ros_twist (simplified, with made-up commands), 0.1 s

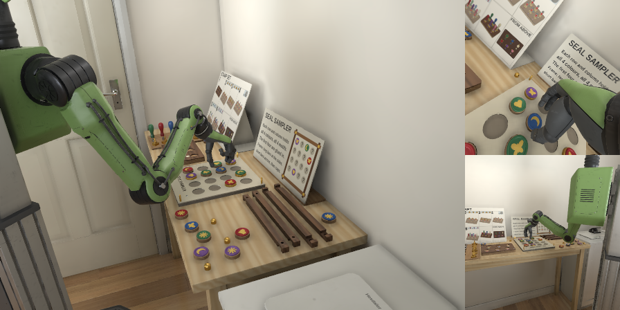R 517 -291 55, 0 0 -100, 87 -49 0, 48, tips 15 14 124, 23 77 126, 6 77 125, -10 41 65. Base. Camera -464 -911 561, 80 46 -39, 48 -88 -7

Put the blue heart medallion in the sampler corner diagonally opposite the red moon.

twist: {linear: {x: -0.001, y: 0.001, z: 0.026}, angular: {x: 0.00, y: 0.00, z: -0.04}}
gripper: {position: 0.047}
thumb: {thumb_x: 0.000, thumb_y: 0.000, thumb_z: 0.000}
index: {index_x: 0.000, index_y: 0.000, index_z: 0.000}
middle: {middle_x: 0.000, middle_y: 0.000, middle_z: 0.000}
ring: {ring_x: 0.000, ring_y: 0.000, ring_z: 0.000}
cmd_vel: {linear: {x: 0.000, y: 0.000}, angular: {z: 0.00}}
